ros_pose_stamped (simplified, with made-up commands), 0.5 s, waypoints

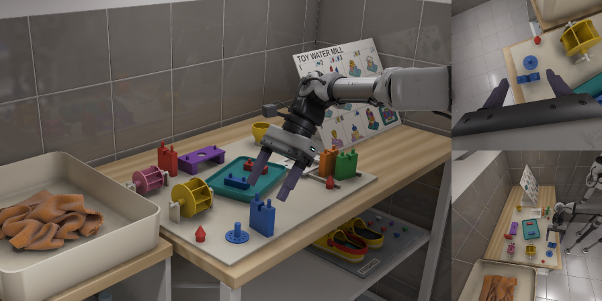R 556 363 108, 12 58 -81, 98 -21 -1, 78. Base. Camera 27 1183 590, 57 -73 -38, -78 -62 2
pose: {position: {x: 0.5555, y: 0.3627, z: 0.1076}, orientation: {x: -0.741, y: -0.595, z: -0.240, w: 0.199}}
gripper: {position: 0.0780}
base: {forward: 0.0000, left: 0.0000, turn_left: 0.000}

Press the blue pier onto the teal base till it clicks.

pose: {position: {x: 0.5607, y: 0.3845, z: 0.0457}, orientation: {x: -0.742, y: -0.592, z: -0.246, w: 0.198}}
base: {forward: 0.0000, left: 0.0001, turn_left: 0.000}
